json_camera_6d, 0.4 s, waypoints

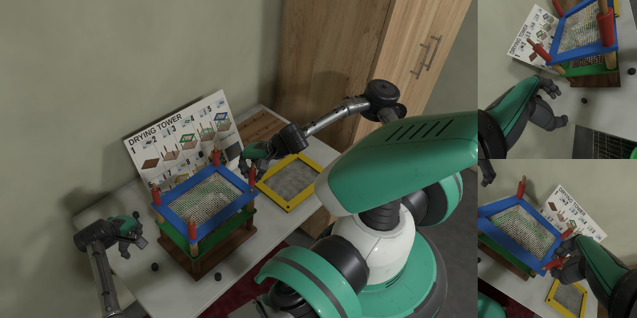R 39 48 1152, -2 70 71, -79 -45 43, 15, tips 14 33 124, 24 61 125, 7 63 125, -11 43 56, -22 42 51. L -292 235 1090, -2 70 71, -18 70 -70, 46, tips 15 -16 124, 24 -77 125, 6 -77 125, -10 -40 65, -21 -39 59. Base. Camera 1139, 2 -70 -71
{"right": {"position": [0.039, 0.048, 1.152], "rotation": [-0.619, 0.549, -0.561, -0.785, -0.450, 0.426], "gripper": 0.015, "thumb": [0.014, 0.033, 0.124], "index": [0.024, 0.061, 0.125], "middle": [0.007, 0.063, 0.125], "ring": [-0.011, 0.043, 0.056], "little": [-0.022, 0.042, 0.051]}, "left": {"position": [-0.292, 0.235, 1.090], "rotation": [0.983, 0.145, -0.109, -0.180, 0.695, -0.696], "gripper": 0.046, "thumb": [0.015, -0.016, 0.124], "index": [0.024, -0.077, 0.125], "middle": [0.006, -0.077, 0.125], "ring": [-0.010, -0.040, 0.065], "little": [-0.021, -0.039, 0.059]}, "base": [0.000, 0.000, 0.000]}

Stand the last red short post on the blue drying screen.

{"right": {"position": [0.040, 0.056, 1.161], "rotation": [-0.632, 0.545, -0.551, -0.775, -0.462, 0.431], "gripper": 0.000, "thumb": [0.013, 0.042, 0.121], "index": [0.023, 0.058, 0.124], "middle": [0.006, 0.057, 0.122], "ring": [-0.010, 0.042, 0.056], "little": [-0.022, 0.042, 0.050]}, "left": {"position": [-0.292, 0.235, 1.090], "rotation": [0.985, 0.141, -0.104, -0.173, 0.698, -0.694], "gripper": 0.046, "thumb": [0.014, -0.017, 0.124], "index": [0.024, -0.077, 0.125], "middle": [0.006, -0.077, 0.125], "ring": [-0.010, -0.040, 0.065], "little": [-0.021, -0.039, 0.057]}, "base": [0.000, 0.000, 0.000]}
